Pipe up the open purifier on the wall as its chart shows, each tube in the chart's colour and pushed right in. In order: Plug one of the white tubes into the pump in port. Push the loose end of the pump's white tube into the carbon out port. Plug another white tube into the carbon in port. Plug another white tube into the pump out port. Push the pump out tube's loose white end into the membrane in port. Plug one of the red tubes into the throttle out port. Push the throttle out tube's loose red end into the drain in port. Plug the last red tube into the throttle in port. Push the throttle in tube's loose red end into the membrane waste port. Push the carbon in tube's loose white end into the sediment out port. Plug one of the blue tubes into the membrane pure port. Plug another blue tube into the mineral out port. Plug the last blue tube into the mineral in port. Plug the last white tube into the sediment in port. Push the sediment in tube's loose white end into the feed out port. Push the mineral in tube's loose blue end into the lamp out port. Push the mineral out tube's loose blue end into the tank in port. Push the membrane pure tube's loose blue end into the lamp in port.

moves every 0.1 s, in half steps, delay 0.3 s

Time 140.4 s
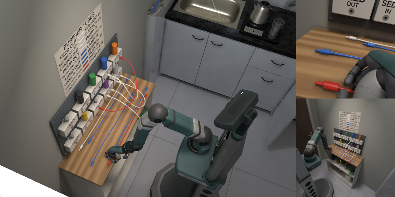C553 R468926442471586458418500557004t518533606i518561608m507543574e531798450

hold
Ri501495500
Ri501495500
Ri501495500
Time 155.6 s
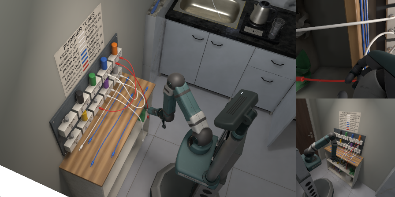C553 R537935545513574566403495525010t518530606i518564608m507544574e556807510

R478586507519488492500
R486554501512492496500
R493520498
hold
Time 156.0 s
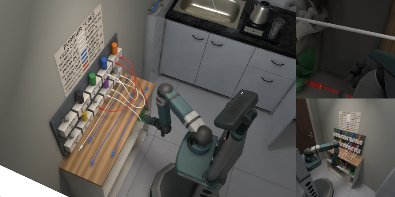C553 R532957547506555584400498508010t518530606i518564608m507544574e547838517

hold
R493506523495500491500t500502500i500499500
R489512544491500482500t500503499i500497499m500500499
R491512547490502485500t500503500i500497500m499500500
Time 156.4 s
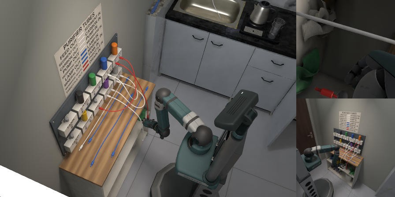C553 R530964547504550587400500504010t518530606i518564608m507544574e546847516

R497506541494504492500t500504499i501496499m500500499
R500502536498504497500t500501501i500499501m500500501
R502502529499504498500t500503499i500496499m500500499
R501500517t500498501i500500501m500500501
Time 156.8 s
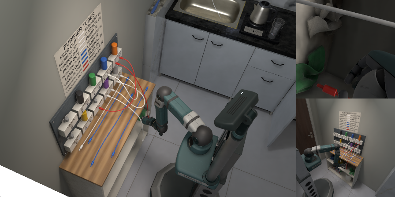C553 R529966554508553584400509504006t518532606i518562607m506544574e548844518

Rt500499500
hold
Rt500504500i501495500
Ri500495500
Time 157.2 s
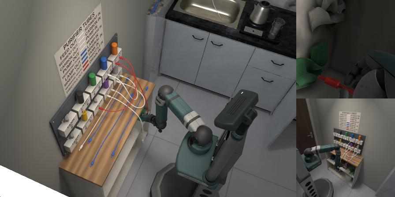C553 R529967560511554583401511507002t518534606i518560607m506544573e550843519

Ri500495500
Rt500502500i500495499
Rt500502500i501495499
Ri501494499
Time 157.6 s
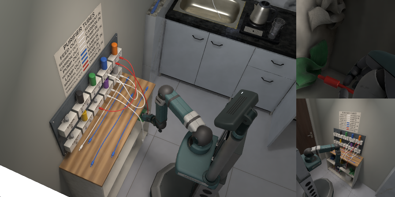C553 R529966560511554583401511507000t518535606i519557608m506544574e550843519

Rt500503500
Rt500501499i500497498
Rt501507496i502492495m500500497
Rt501512493i503487492
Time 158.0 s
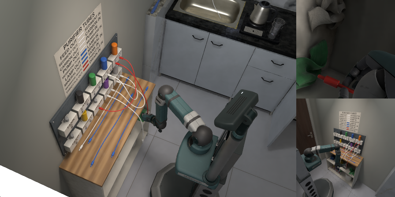C553 R529966560511554583401511507000t518536607i519554609m506544574e550843519

Rt501514492i503486491m500500497
Rm500500497
Rm500500497
Rm500500497
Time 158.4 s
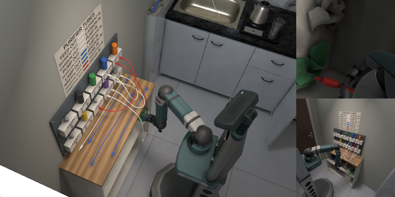C553 R529966560511554583401511507000t518537606i520553608m506544572e550843519

Rm500500497
Rm500500497
Rm500500497
Rm500500497
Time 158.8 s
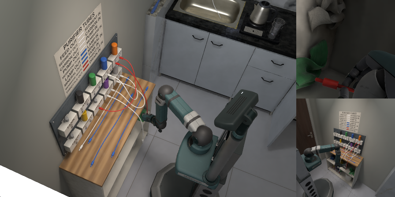C553 R529966560511554583401511507000t518537606i519552608m507544569e550843519

Rm500500497
R506480488491506507500
R514444463472518517500m500501498
R520416444459526525500
R519410440455532527500
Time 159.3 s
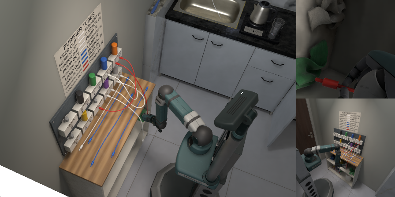C553 R529966560511554583401511507000t518537606i519552608m507544565e550843519

R515414445454536529500
R510418451455538527500
R508422455457540526500
R507424457457542526500
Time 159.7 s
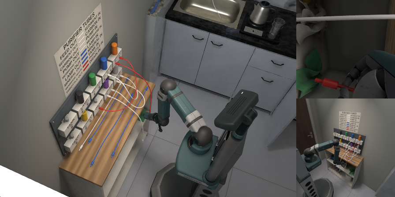C553 R532952549514575564403498523000t518537606i519552608m507545563e552822515

R505424458459542525500
R505426458460544524500
R503424459459546522500
R500420462460546521500
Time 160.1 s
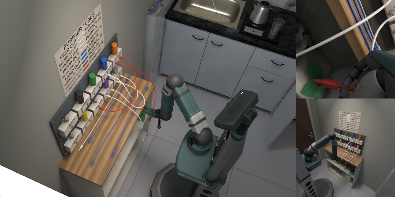C553 R534936538511594533415492552000t518537606i519552608m507545563e558800505

R497412467462548520500
R492402473464548518500
R484392482466548519500
R478382494468548518500
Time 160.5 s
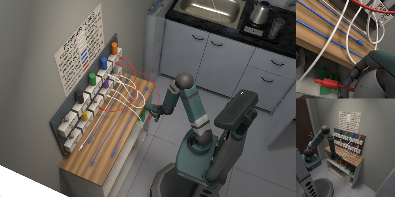C553 R535920528500600502438499578000t518537606i519552608m507545563e568782491

R471376508474544515500
R465374520478538514500
R461378531483534514500
R457380536486530511500
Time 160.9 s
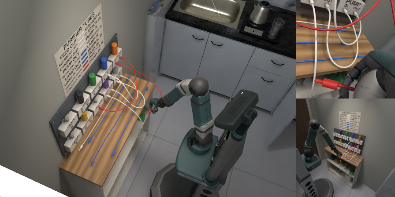C553 R531897523483596480469514594000t518537606i519552608m507545563e582768471

R455384540487528510500
R451388544487528513500
R441406551487530513500
R429436558486532514500
